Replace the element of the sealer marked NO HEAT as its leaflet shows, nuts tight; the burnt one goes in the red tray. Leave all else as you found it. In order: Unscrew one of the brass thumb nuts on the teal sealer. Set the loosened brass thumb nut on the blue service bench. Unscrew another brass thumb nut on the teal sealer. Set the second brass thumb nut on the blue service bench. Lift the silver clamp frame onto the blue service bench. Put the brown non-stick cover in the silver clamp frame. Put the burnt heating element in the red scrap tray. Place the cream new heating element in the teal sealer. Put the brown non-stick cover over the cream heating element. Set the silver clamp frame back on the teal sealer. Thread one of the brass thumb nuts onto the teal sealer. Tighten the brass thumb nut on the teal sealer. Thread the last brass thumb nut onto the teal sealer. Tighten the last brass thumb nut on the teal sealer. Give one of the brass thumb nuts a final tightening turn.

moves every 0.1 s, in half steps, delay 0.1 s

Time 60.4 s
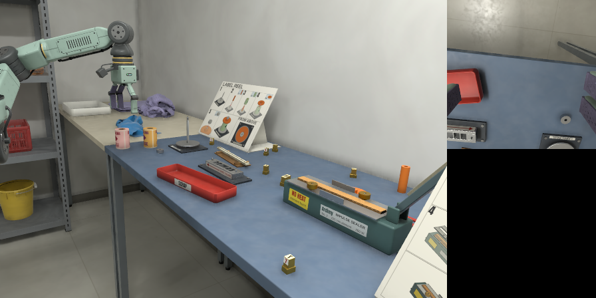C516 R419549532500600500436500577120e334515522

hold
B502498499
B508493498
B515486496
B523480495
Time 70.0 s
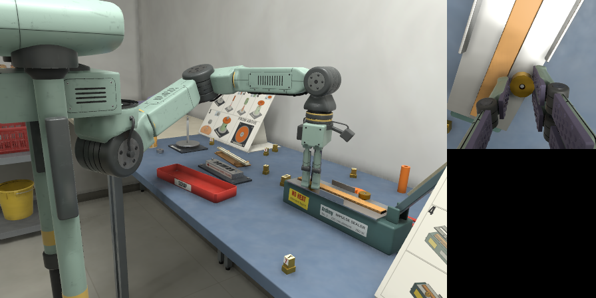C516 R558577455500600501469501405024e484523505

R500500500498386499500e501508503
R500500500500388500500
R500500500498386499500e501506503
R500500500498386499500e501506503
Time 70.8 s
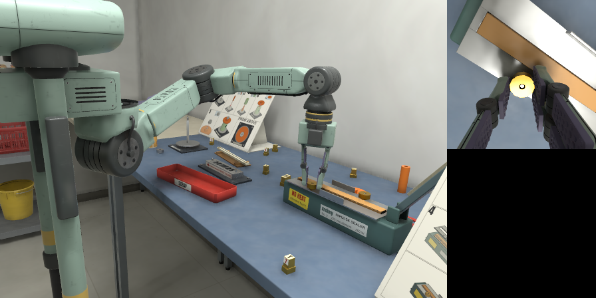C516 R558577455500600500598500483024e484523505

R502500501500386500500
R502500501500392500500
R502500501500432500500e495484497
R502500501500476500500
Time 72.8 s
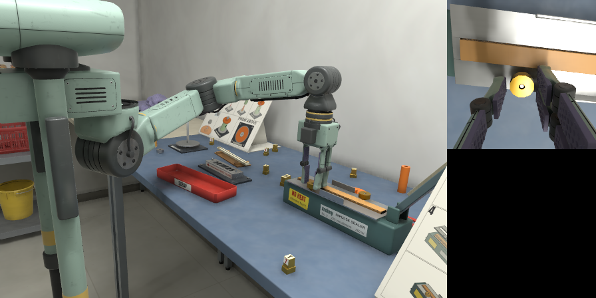C516 R558577455500600500546500411033e487533507

R500500500500616500500e498494499
R500500500500616500500
R500500500500614500500e499502502
R500500500500612500500e498492499
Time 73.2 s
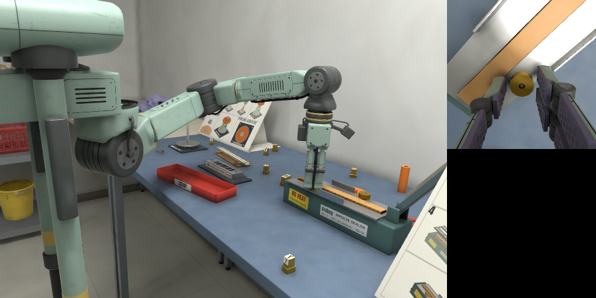C516 R558577455500600500461500408034e487533507

R500500500500614500500
R500500500500616500500e499504502
R500502500500614500500e498492499
R500500500500612500500
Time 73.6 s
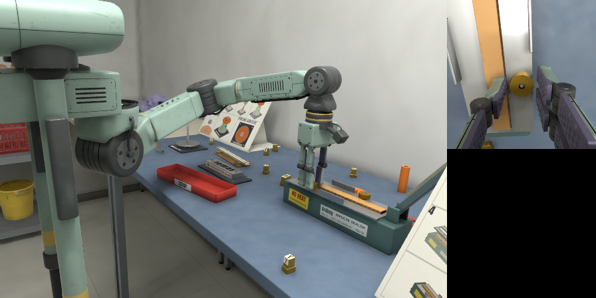C516 R558577455500600500405500468033e487533507

R500500500500616500500e500498500
R500500500500616500500e496490500
R500500500500614500500
R500500500500614500500e502508501
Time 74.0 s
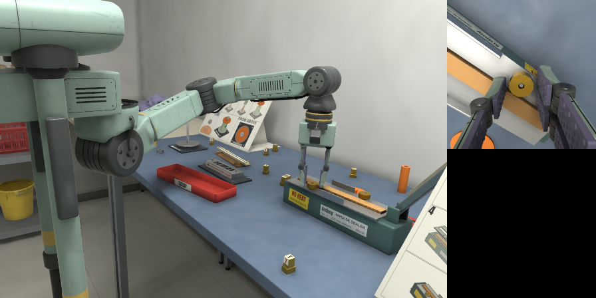C516 R558577455500600500415500553034e487533507

R500500500500614500500e498494499
R500500500500616500500
R500500500500612500500
R501500498500614500500e497494501
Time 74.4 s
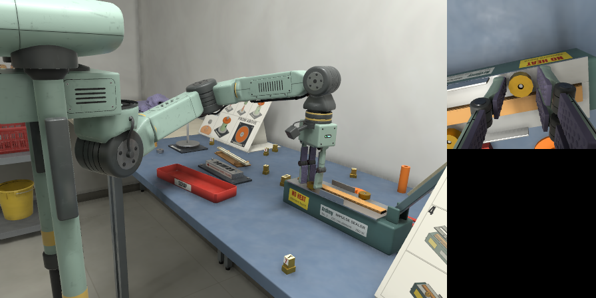C516 R558577455500600500485500599033e487535507

R500500500500604500483
R500498500500566500500
R500502500500528500500
hold
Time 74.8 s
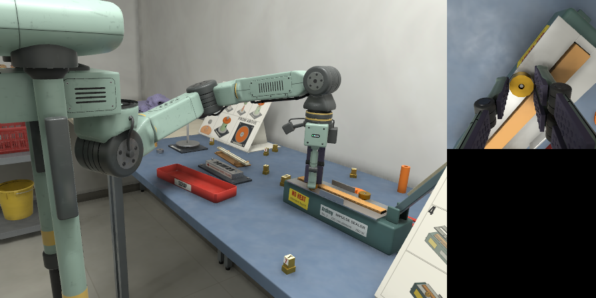C516 R558577454500600500536500593025e487534507

R500500500502494501500
R500500500500452500500
R500500500500408500500e489472498
R500500500500388500500
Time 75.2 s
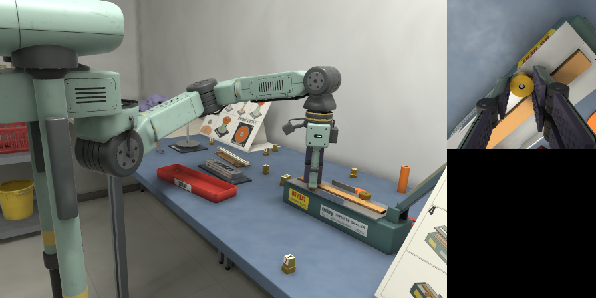C516 R558577454500600500502500600024e486531507

R502500501500386500500
R499500502500384500500
R499500502500386500500
R499500502500384500490
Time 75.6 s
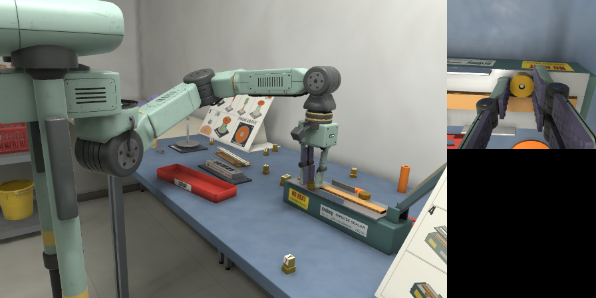C516 R558577454500600500425500566024e484525506

R499500502500384500500e499494497
R499500502500384500500
R499500502500386500500e501506503
R499500502500384500500
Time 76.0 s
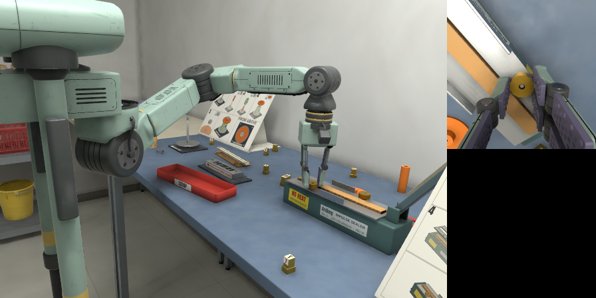C516 R558577454500600500401500485024e484523505

R499500502500384500500e502504501
R499500502500384500500e503510502
R500500500500382500500
R500500500500384500500e500498500
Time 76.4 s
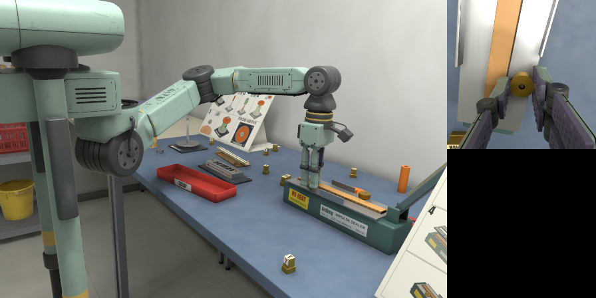C516 R558577455500600500449500414024e484523505

R500500500500384500500
R500500500500382500500e501506503
R500500500498384499500e502506501
R500500500498386499500e499502502
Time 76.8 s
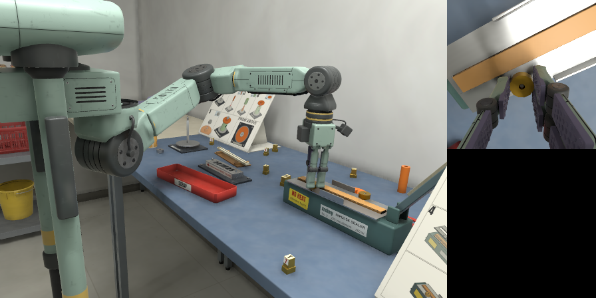C516 R558577455500600500533500406024e484523505

R500500500500386500500e499504502
R500500500500384500500e497498501
R500500500500384500500e499504502
R500500500500382500500
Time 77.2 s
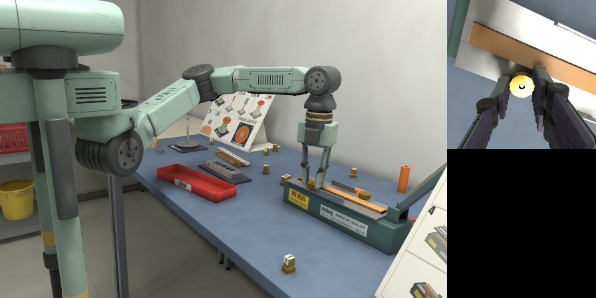C516 R558577455500600500593500464024e484523505

R500500500500384500500e497498501
R500500500500384500500e501504503
R500500500500392500500
R500500500500432500500
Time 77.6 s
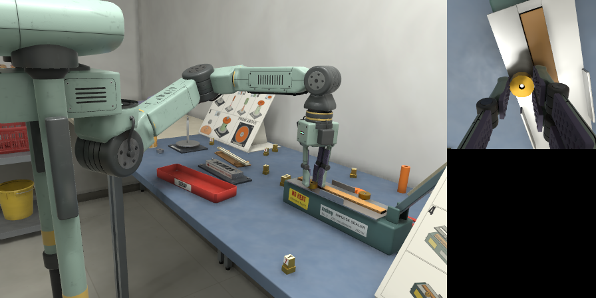C516 R558577454500600500588500547024e483522505

R502500501500476500500
hold
hold
R500500500501500498510
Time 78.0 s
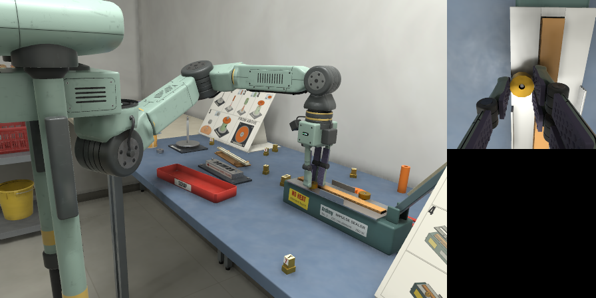C516 R558577454500600500583500556024e483521505

R500500500501500498509
hold
hold
R500500500500508500500
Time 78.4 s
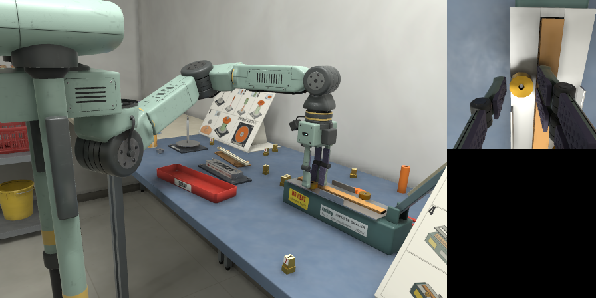C516 R558577455500600500583500556033e483521505

R500500500500550500500
R500500500500592500500e512534507
R500502500500610500500
R500502500500614500500
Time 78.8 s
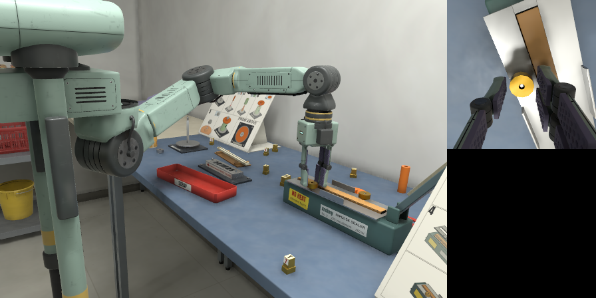C516 R558577455500600500600500503033e484526506

R500500500502616501500
R500498500502618501500
R500500500500614500500
R501500498500616500500
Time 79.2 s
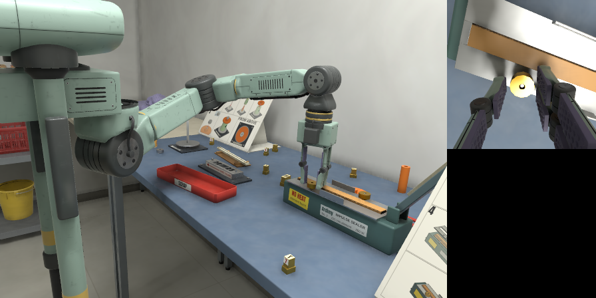C516 R558577455500600500557500418033e486532507

R500502500500614500500e503504499
R500500500500614500500
R500500500500616500500e502506501
R500500500500616500500e498492499
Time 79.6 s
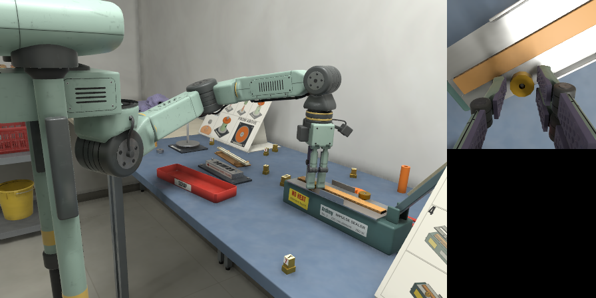C516 R558577454500600500486500401033e487534507

R500500500500616500500
R500500500500618500500e500502500
R500500500500616500500e498494499
R500500500500616500500
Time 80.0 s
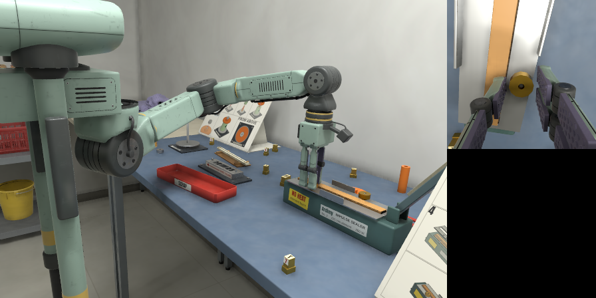C516 R558577455500600500410500457033e487533507

R500500500500616500500e502508501
R500500500500616500500e498492499
R500500500500616500500
R500500500500614500500e504512500
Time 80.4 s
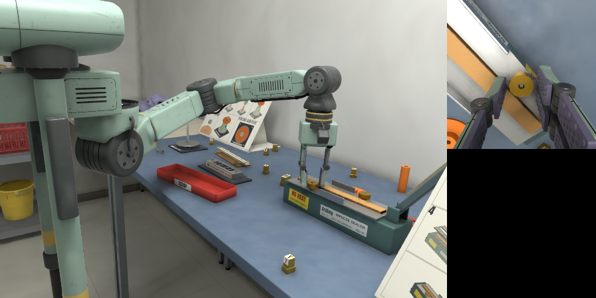C516 R558577455500600500405500531033e487533507

R500502500500616500500e498494499
R500500500500616500500
R500498500500618500500e503504499
R500500500500614500500e499490497
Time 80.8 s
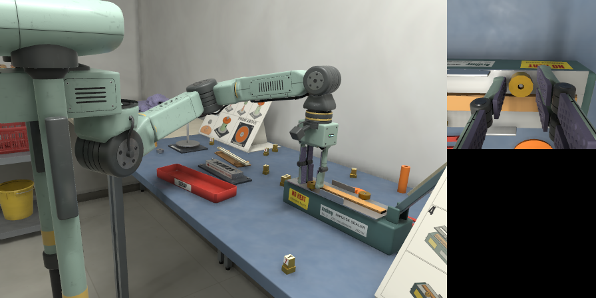C516 R558577454500600500464500593033e487534507

R500500500500614500500
R500500500500610500483
R500500500500568500500
R500500500500528500500
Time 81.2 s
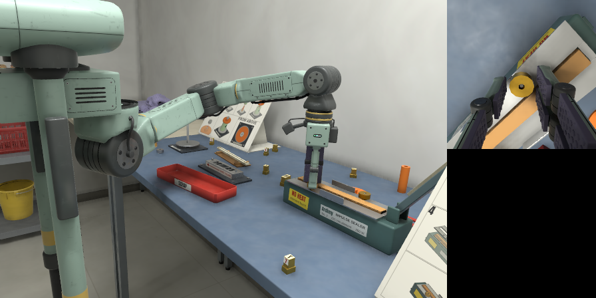C516 R558577455500600500535500594025e487535507

R500500500
R500500500500494500500
R500500500500452500500e494482498
R500500500500408500500
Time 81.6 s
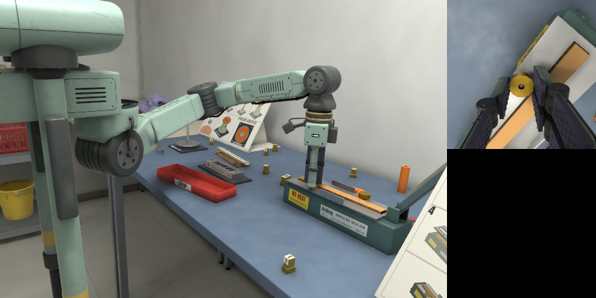C516 R558577455500600500523500597025e487534507

R500500500500386500500
R500500500500384500500
R500500500500386500500
R500500500500384500500
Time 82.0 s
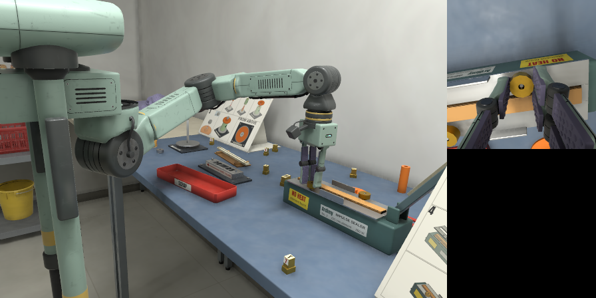C516 R558577454500600500442500581024e485528506

R500500500500382500500
R500500500500382500500
R500500500500382500500e498492499
R500500500500384500500
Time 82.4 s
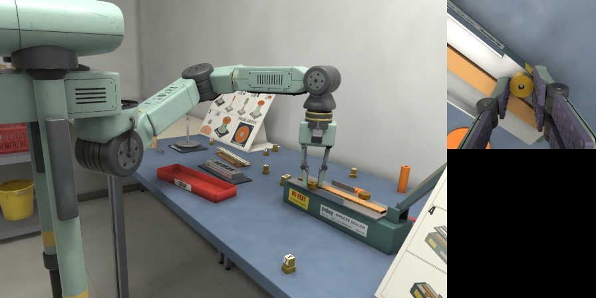C516 R558577454500600500400500495024e484523505

R500500500500384500500e502506501
R500500500500384500500
R500500500500384500500e501506503
R499500502500384500500e501506503
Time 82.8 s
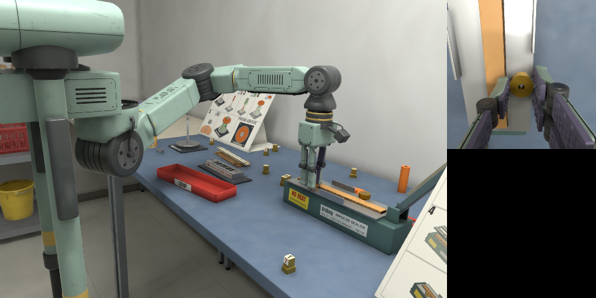C516 R558577454500600500431500428024e484523505

R499500502498384499500e499502502
R500500500498384499500e499502502
R500500500500384500500e498496499
R500500500500382500500e502504501
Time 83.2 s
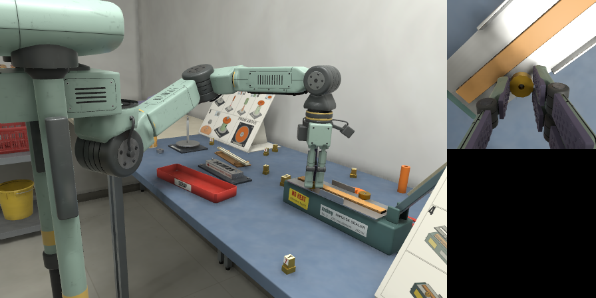C516 R558577454500600500512500401024e484523505

R500500500500384500500
R500500500500386500500e501498498
R500500500500384500500e499504502
R500500500500384500500e498496499
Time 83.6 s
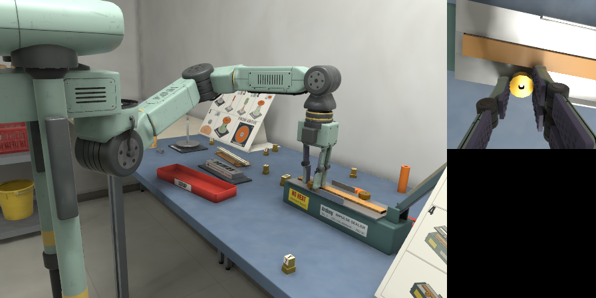C516 R558577455500600500584500446024e484523505

R500500500500384500500e499502502
R500500500500386500500
R500500500500384500500
R500500500500392500500e491472492
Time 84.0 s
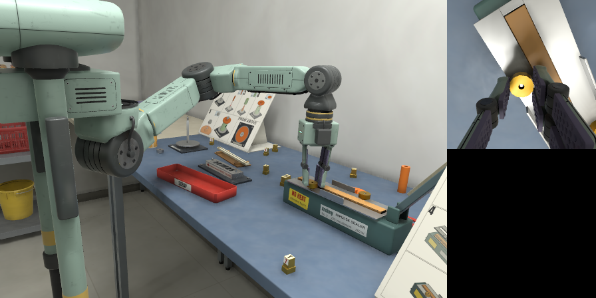C516 R558577455500600500596500528024e483520504

R500500500500430500500
hold
hold
R500500500500500500500
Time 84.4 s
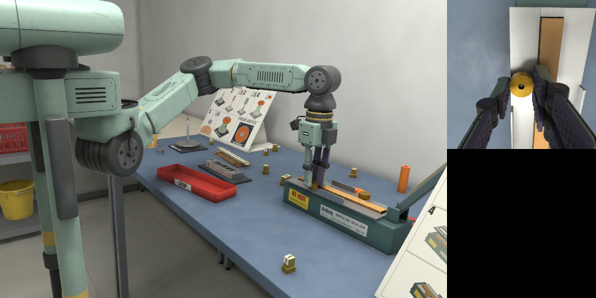C516 R558577455500600500583500556024e483518503

R500500500500500500510
R500500500500500500509
hold
hold
R500500500500508500500
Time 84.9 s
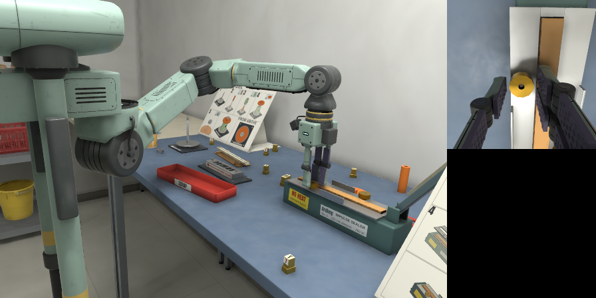C516 R558577455500600500583500556035e483518503

R500500500500548500500
R500500500500590500500
R500502500500610500500
R500500500500614500500
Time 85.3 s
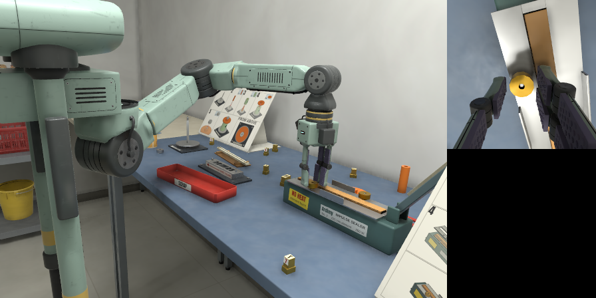C516 R558577455500600500599500514034e484522505

R500500500500616500500
R500500500500616500500e512538507
R500502500500616500500
R500500500500616500500
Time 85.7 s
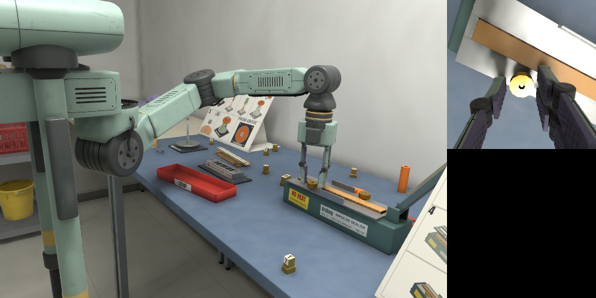C516 R558577455500600500575500434034e486530507

R500500500500616500500
R500500500500614500500e506508499
R500500500500614500500e497496501
R500500500500614500500
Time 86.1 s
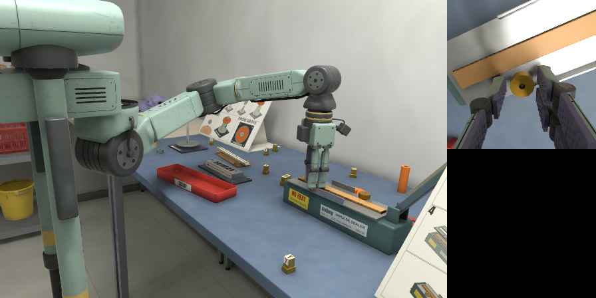C516 R558577455500600500497500400034e487532507

R500500500500616500500e497496501
R501500498500616500500e498492499
R500500500500618500500
R500500500500616500500e499504502
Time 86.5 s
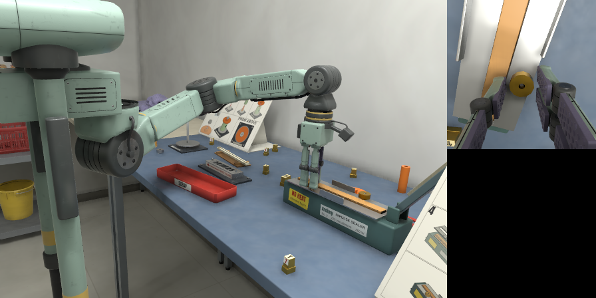C516 R558577454500600500422500438034e487533507

R500500500500614500500e498494499
R500500500500614500500
R500500500500616500500e503504499
R500500500500614500500e494492501
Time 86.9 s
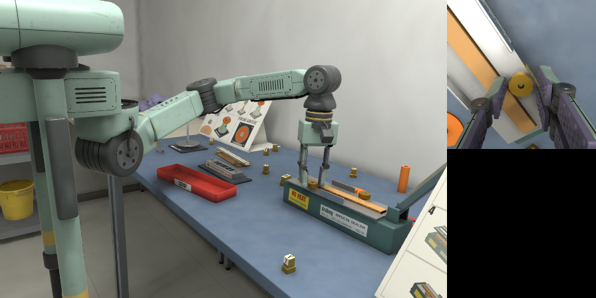C516 R558577454500600500402500521034e487533507

R500500500500612500500
R500500500500614500500e500498500
R500502500500616500500e498492499
R500500500500614500500
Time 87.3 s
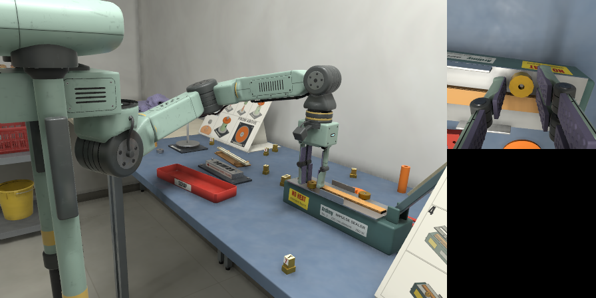C516 R558577455500600500452500588034e487532507

R500500500500616500500
R500500500500606500483
R500500500500570500500
R500500500500526500500
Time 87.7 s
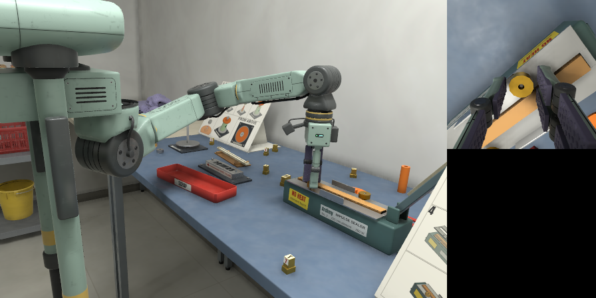C516 R558577455500600500530500595031e488536507

R500500500
R500500500500494500500
R500500500500452500500
R499500502500408500500
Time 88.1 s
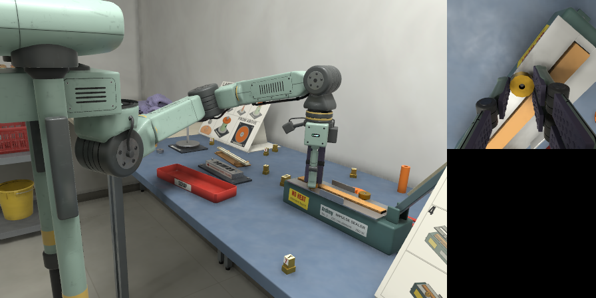C516 R558577454500600500529500596025e488536507

R499500502500388500500
R499500502500384500500
R499500502500384500490
R499500502500384500500
